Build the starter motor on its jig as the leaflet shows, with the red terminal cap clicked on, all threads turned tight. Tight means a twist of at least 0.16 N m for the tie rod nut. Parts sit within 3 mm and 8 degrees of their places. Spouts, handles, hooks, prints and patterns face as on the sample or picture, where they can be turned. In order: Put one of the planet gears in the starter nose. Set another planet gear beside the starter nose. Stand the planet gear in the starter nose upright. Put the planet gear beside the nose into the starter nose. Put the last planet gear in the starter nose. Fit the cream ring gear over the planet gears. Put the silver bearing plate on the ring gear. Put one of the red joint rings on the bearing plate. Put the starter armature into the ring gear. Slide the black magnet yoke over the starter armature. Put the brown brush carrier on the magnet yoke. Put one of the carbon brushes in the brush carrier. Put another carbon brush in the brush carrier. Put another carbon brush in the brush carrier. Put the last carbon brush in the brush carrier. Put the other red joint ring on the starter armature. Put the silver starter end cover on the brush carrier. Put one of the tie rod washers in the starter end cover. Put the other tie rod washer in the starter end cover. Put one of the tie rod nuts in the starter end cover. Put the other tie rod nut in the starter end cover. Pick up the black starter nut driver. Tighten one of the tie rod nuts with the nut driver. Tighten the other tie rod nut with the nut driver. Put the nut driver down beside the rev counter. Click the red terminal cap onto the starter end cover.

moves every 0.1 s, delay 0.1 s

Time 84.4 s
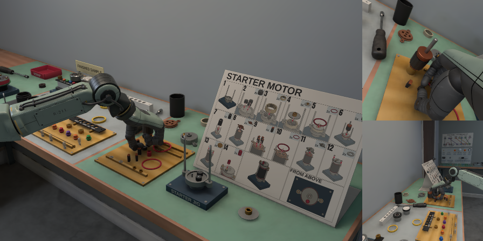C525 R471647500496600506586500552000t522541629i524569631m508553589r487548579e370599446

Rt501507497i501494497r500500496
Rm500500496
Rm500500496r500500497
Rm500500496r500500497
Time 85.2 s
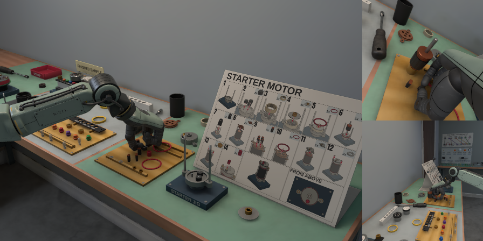C525 R471647500496600506586500552000t522542629i524569631m508552579r487549571e370599446

R502482497500499500500m500501498r500501497
R507471491500495500500
R513463484500491501500
R517460478500488501500m500501499r500502499
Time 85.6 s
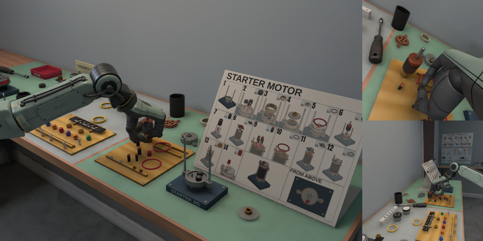C525 R473637497496600506583500556000t522542629i524569631m508553577r487550568e372599446

R520460474499486501500
R522462472499484501500
R523464470499484502500
R524467468499483502500
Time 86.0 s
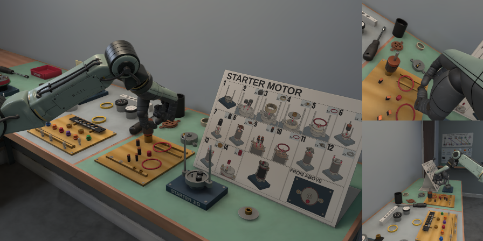C525 R483618484494600503567501574001t522542629i524569631m508554576r487552567e390593444

R525469466499482501500
R525475464499481501500
R525480463499481501500
R525487462499482501500
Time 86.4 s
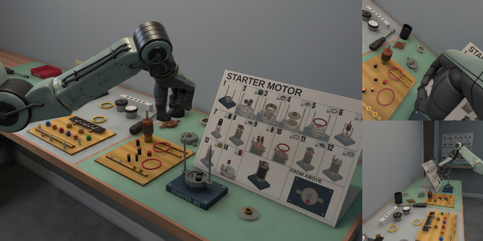C525 R493607468492600500543503590001t522542629i524569631m508554576r487552567e410581438

R524493463498482501500
R521502466498483501500
R519509469499484500500
R515522475499488500500
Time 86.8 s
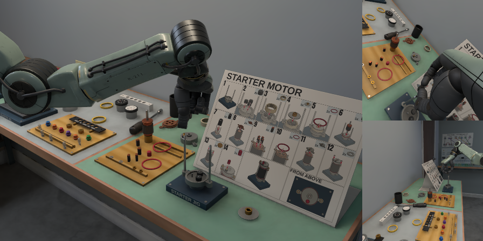C525 R502607455491600497521505598001t522542629i524569631m508554576r487552567e421571433

R510537484499492500500
R504547493
R501548498499499499500
R500539500
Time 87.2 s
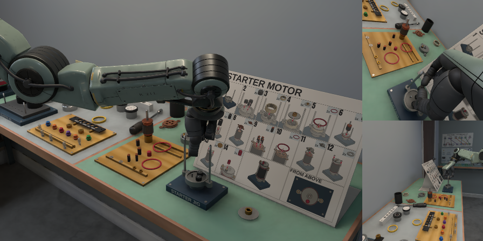C525 R506623448491599495510505599001t522542629i524569631m508554576r487552567e428564429

R500527501
R500515501
R500506500
hold
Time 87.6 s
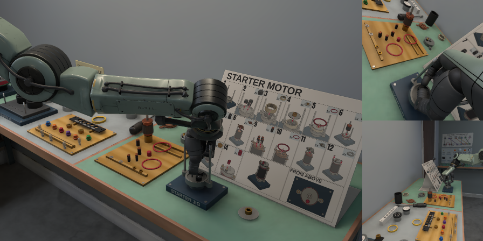C525 R506634448492600495510506599001t522542629i524569631m508554576r487552567e428563429

hold
R500500500
R500502500
R500504500
R500505500
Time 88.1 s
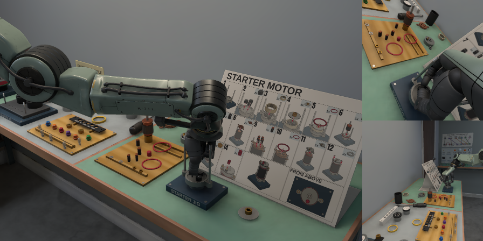C525 R506634448492600495510506599001t522542629i524569631m508554576r487552567e428563429

R500504500
hold
hold
hold
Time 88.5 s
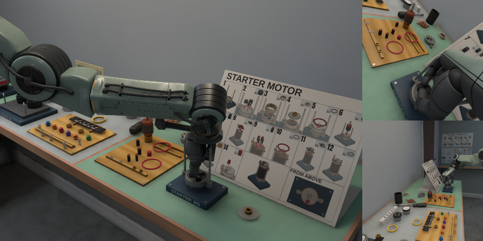C525 R506636448492600495510506599000t522542629i524569631m508554576r487552567e428562429

R499502500
R499504500
R500504500
hold
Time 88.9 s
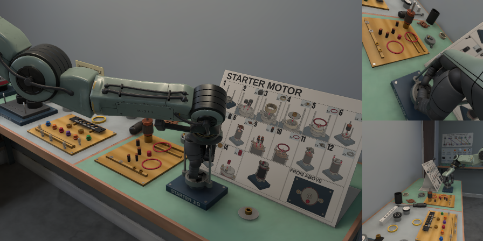C525 R506636448492600495510506599001t522542629i524569631m508554576r487552567e428562429

hold
hold
Rt501503499i501497499
Rt499500500i500499500
Rt500499500i500501500
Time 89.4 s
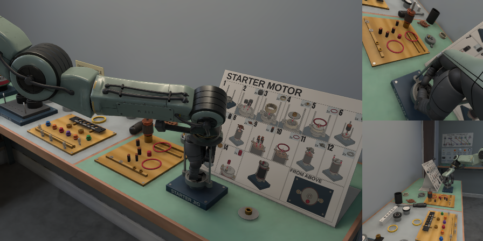C525 R506637448492600495510506599001t522542629i525569631m508554576r487552567e429562429

Rt500499500
Rt501498500i500502500
Rt500497500i499504500m500499505r500498504
Rt500498500m500500507r500499506
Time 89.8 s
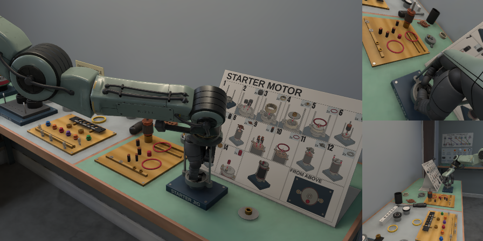C525 R506637448492600495510506599003t522540629i524570631m508554576r487552568e429562429

Rm500500507r500499506
Ri500501500m500500507r500499507
Rm500500503r500499506
Rt500501500m500500503r500499505
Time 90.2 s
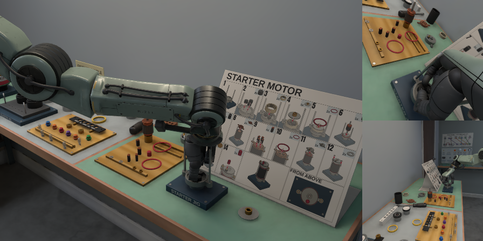C525 R506637448492600495510506599006t522538629i524574631m508553586r487549576e429562429

Rm500500502
hold
Rm500500502
hold
R500497500m500499501
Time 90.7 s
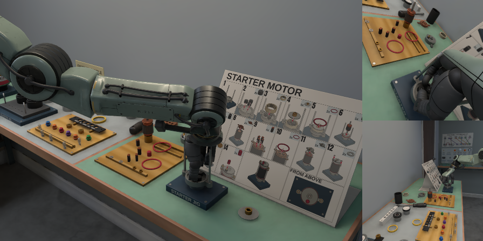C525 R506637448492600495510506599005t522539629i524574631m508553589r487549580e429562429

R499492500
R499484500
R500477500
R501469500
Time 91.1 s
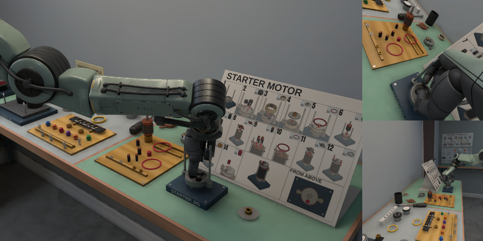C525 R506630448492600495510506599005t522539629i524574631m508552589r487549580e427564429

R500462500
R500461500
R500463501
R500470501
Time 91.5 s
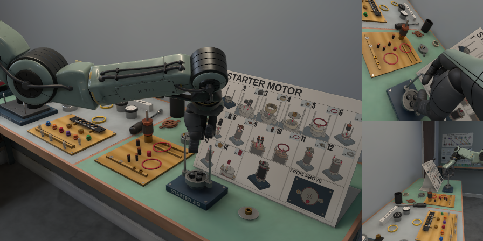C525 R506616448493600495510506599005t522539629i524574631m508552589r487549580e427564429

R500479500
R500489500
R500496500
R500499500
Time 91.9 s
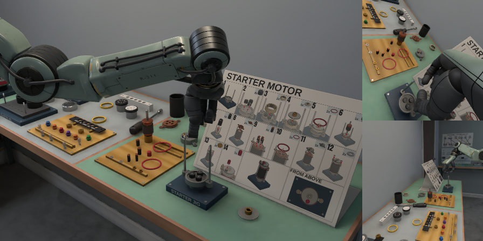C525 R506608448492600495510506599005t522539629i524574631m508552589r487549580e428563429

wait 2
Rt500499501i500502502m500500501
Rt501491509i498512512m499501513
Rt500473519i501530519m498512537
Rt500458518i503543515m499545555
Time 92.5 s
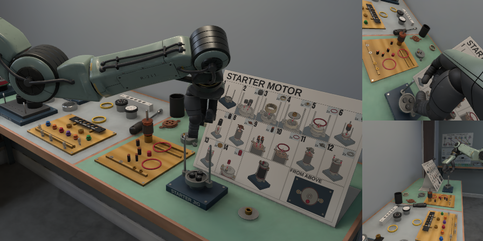C525 R506608448492600495510506599015t523534635i523582640m508552598r487549580e428563429

Rt498460508i507535505m501569543
Rt498477500i506516499m502559520
Rt498490498i504506498
Rt499495499m501510500
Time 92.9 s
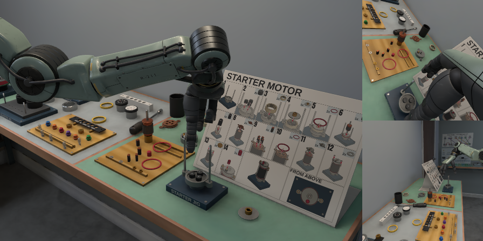C525 R506608448492600495510506599110t521491648i529619651m508620650r487549580e428563429

Rm500503500
hold
hold
R501494505500502500500t500503501i501499499m500497500
R503486511500504500500t500507501i501496499m500493500
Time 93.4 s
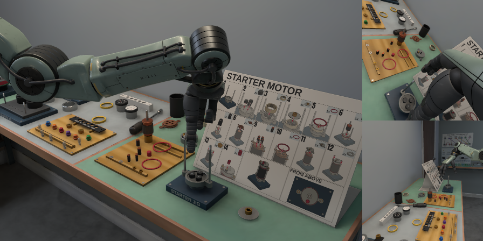C525 R506608449492600495511506599115t520487647i530621651m508626650r487549580e428563429

R505476518500506500500t500510501i501494499m500490500
R506469524500507500500t499511500i500494498m500489500
R506465528501508500500t499510500i500493499m500490500
R506464529501509500500t500510500i500492500m500490500
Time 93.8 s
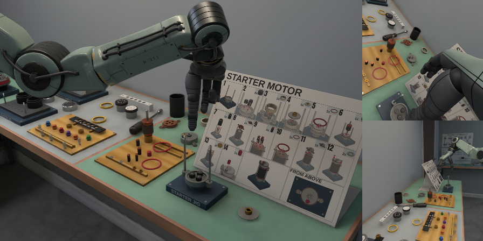C525 R508596457492600496520506598095t520499649i531612650m508613650r487549580e429562433

R507463530501509499500t500510500i500490500m500489500
R507464531501510499500t500511500i500490500m500489500
R507468534500511500500t500511500i500489500m500489500
R508472538500511500500t500508500i500495500m500495500
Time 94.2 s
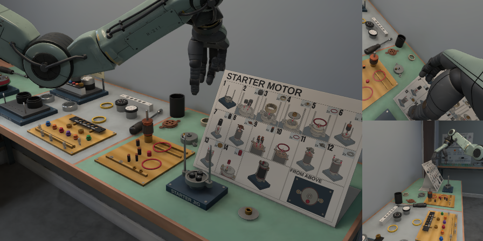C525 R511579473492600498537505593065t519514649i531598650m508598650r487549580e432558441

R508476541501512499500t500503500i500496500m500496500
R508480543501513499500t500502500i500498500
R508485544501513499500i500497500m500497500r500500499
R508490545501513498500t500499500i500499500m500499500r500499500
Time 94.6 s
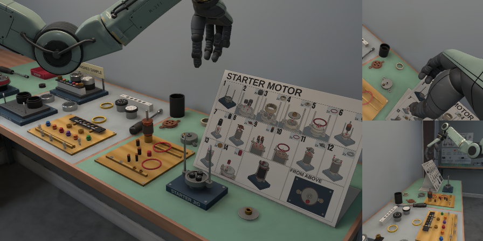C525 R515570489492600500552504585058t520518649i531594650m508594650r487549580e434555449

R507500546500513498500t500501500i500499500m500499500
R507509546500513498500i500501500
R506515545500513499500
R505519544501513499500r500501500
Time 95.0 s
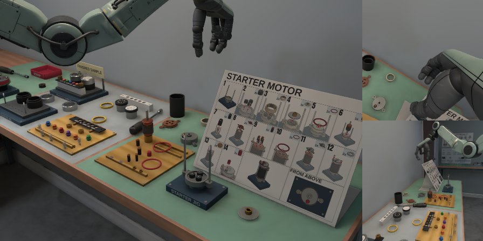C525 R518572512494600502570503572056t520518649i531594650m508593650r487548580e431553463

R505523542501513498500m500501500
R504528539500512498500
R503533535500510498500
R503537533500509498500
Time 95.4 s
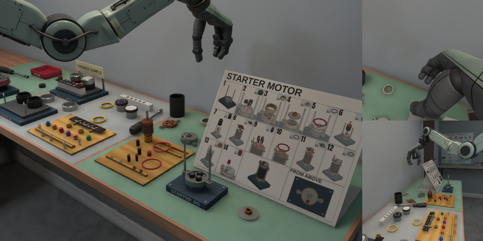C525 R520582528495600503580502559056t520519649i531594650m508594650r487549580e428554471

R503538531500509498500
R503537530500509498500
R502536529500509499500
R502534526500507499500
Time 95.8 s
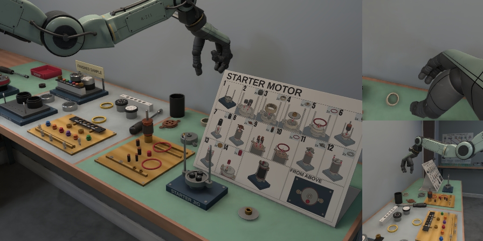C525 R522599544497600503589501546057t520519649i531594650m508594650r487549580e425552481

R501527516500505499500
R500519507
R500510502
R500504499500500499500
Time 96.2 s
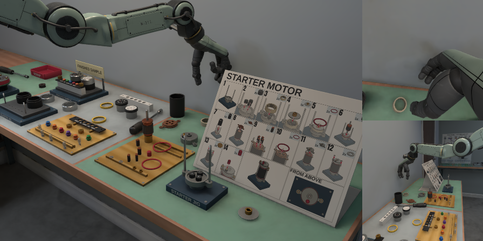C525 R522608549498600503591501542057t520519649i531594650m508594650r487549580e425549485

R500501499
hold
hold
R500504499e500505500
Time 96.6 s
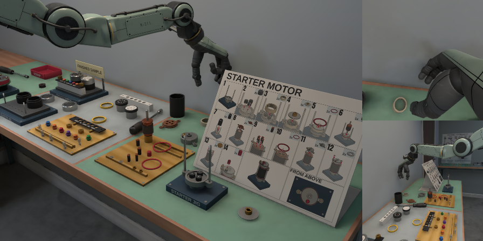C525 R522608549498600503591500542057t520519649i531594650m508594650r487549580e424549484

R500511499e500512500
R500519499e500518500
R501525500e500520500
R501527500e500521500
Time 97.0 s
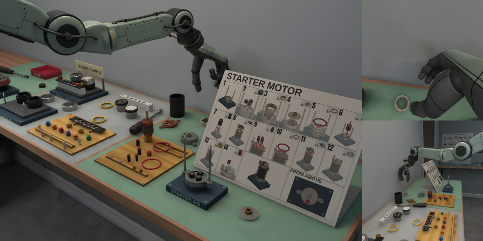C525 R522614548498600503591500542057t520519649i531594650m508594650r487549580e424554484

R500523500e500522500
R499520500e499522500
R499519500e500521500
R500520500e500520500
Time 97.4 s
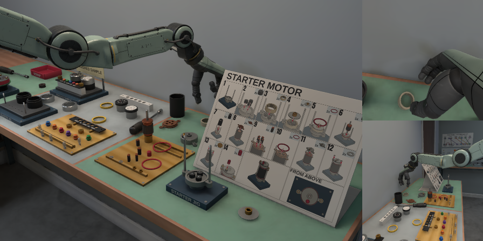C525 R522626549498600503591500542057t520519649i531594650m508594650r487549580e424566484

R501520500e500520500
R500517500e500521500
R500510500e499518500
Re500508500
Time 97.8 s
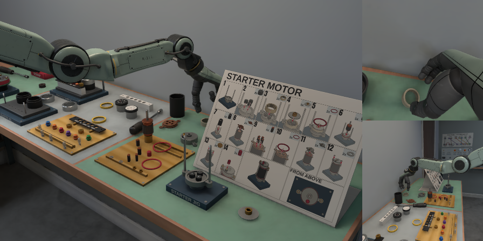C525 R522633549498600503591500542057t520519649i531594650m508594650r487549580e424572484

hold
hold
hold
hold
R499509499
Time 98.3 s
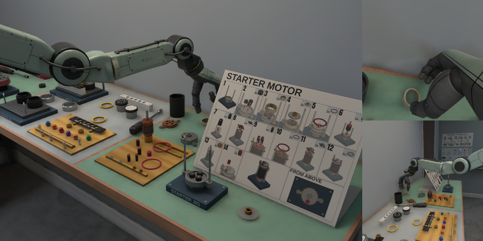C525 R522633549498600503591500542057t520519649i531594650m508594650r487549580e424574485

R499518498
R499522499
R500520500
R500517500
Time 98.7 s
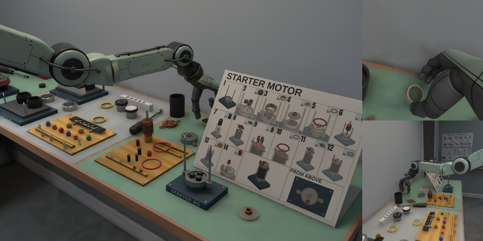C525 R522640548498600503591500542057t520519649i531594650m508594650r487549580e425574485

R499513499
hold
R500502500
hold
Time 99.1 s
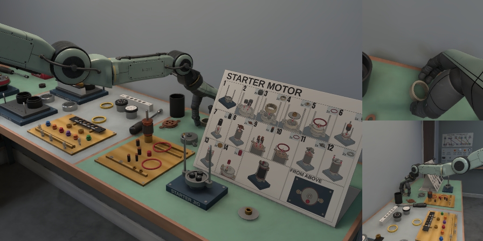C525 R522645548498600503591500542057t520519649i531594650m508594650r487549580e425574485

hold
Rt500502500i500498500m500498500
Rt500505500i500495500m500495500
Rm500495500
Rt500504500i500495500m500495500
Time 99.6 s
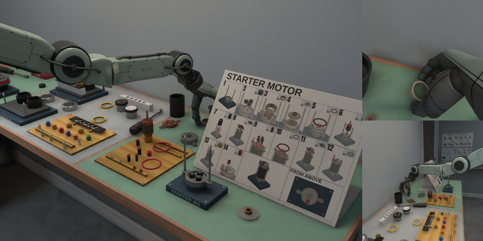C525 R522645548498600503591500542053t520520649i531592650m508592650r487549580e425573485

Rt500504500i500495500m500495500
Rt500504500i500495500m500495500
Rt500499500i500495500m500499500
Rt500503499i500499499m500499499
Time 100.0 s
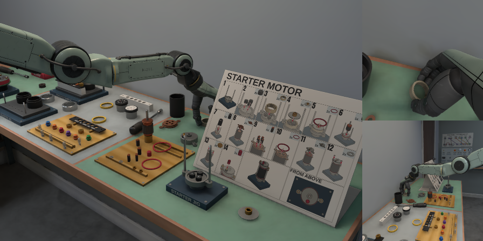C525 R522645548498600503591500542044t520524649i531586650m508587650r487549580e425573485

Rt500509498i500498499m500497498r500500497
Rt501515497i499496499m500494498r500500496
Rt501513498
Ri499494499r500500497
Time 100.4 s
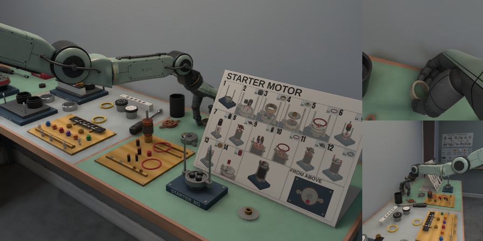C525 R522645548498600503591500542042t519525648i531586650m508586649r487549577e425573485

Rr500500497
Rr500500497
Rr500501497
Rr500501497
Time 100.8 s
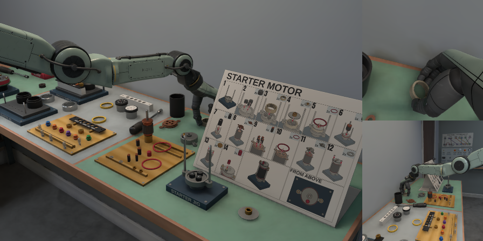C525 R522645548498600503591500542041t520526648i531586650m508586649r487549573e425573485

hold
Rr500501497
R501499499
hold
